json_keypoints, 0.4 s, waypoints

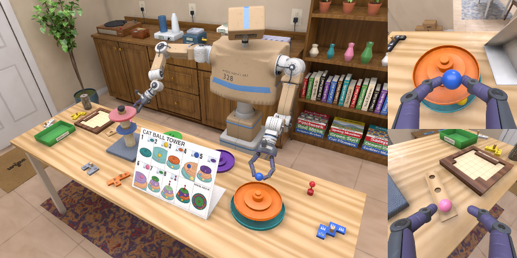R 382 -616 841, 57 -53 -63, -68 -73 0, 53, tips 0 -35 146, 0 35 147. L 580 330 884, 78 7 -62, 8 -100 -1, 29, tips 0 22 145, 0 -23 146. Base. Camera 1407 614 1754, -66 -48 -58, -54 84 -8
{"right": {"points": [313.8, -552.5, 916.7, 407.2, -589.1, 841.3, 357.1, -642.8, 841.2], "thumb": [0.0, -35.2, 146.4], "index": [0.0, 34.8, 146.7]}, "left": {"points": [486.5, 322.0, 958.8, 581.9, 305.6, 883.9, 578.0, 354.3, 884.2], "thumb": [0.0, 22.2, 145.2], "index": [0.0, -23.2, 145.8]}, "base": [0.0, 0.0, 0.000]}

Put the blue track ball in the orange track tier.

{"right": {"points": [314.0, -552.6, 916.5, 407.7, -589.0, 841.2, 357.4, -643.0, 840.9], "thumb": [0.0, -35.4, 146.4], "index": [0.0, 35.6, 146.7]}, "left": {"points": [473.4, 341.6, 916.8, 569.0, 332.1, 842.9, 566.4, 366.3, 843.1], "thumb": [0.0, -5.9, 131.8], "index": [0.0, 18.4, 124.4]}, "base": [0.2, -0.8, 0.000]}
